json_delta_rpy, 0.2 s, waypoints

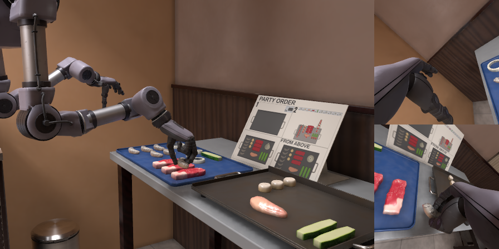R 418 -354 945, 0 0 -100, 78 -62 0, 19, tips 15 29 124, 22 63 126, 5 62 126, -12 42 58, -28 40 52. L 514 237 1088, 39 28 -88, -86 -23 -45, 96, tips 15 12 123, 26 -105 124, 5 -106 125, -16 -106 122, -40 -102 103. Base. Camera -312 -1217 1261, 65 74 -17, 75 -66 0

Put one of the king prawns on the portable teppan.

{"right": {"position": {"x": 3.0, "y": -33.1, "z": 4.0}, "rotation": {"roll": 0.0, "pitch": 0.0, "yaw": 6.5}, "grip": 0.04, "thumb": {"thumb_x": 0.8, "thumb_y": 7.2, "thumb_z": -1.7}, "index": {"index_x": 0.1, "index_y": -4.4, "index_z": -1.1}, "middle": {"middle_x": 0.0, "middle_y": -3.6, "middle_z": -1.1}, "ring": {"ring_x": 0.2, "ring_y": -0.8, "ring_z": 0.7}, "little": {"little_x": 0.4, "little_y": -0.7, "little_z": 0.6}}, "left": {"position": {"x": -0.1, "y": -0.5, "z": -0.1}}, "base": {"forward": -0.1, "left": -0.1, "turn_left": 0.0}}
